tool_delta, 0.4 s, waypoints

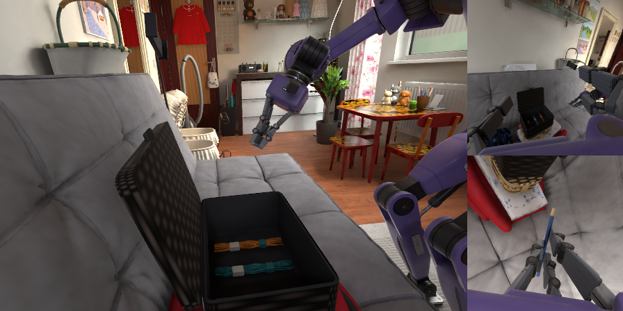R 63 175 605, -53 83 -17, -80 -43 43, 7. L 303 -166 172, -90 7 44, 39 -32 86, 128. Camera 462, -1 33 94, 100 4 0

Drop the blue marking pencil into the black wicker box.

R587480496496522455493 L500500500
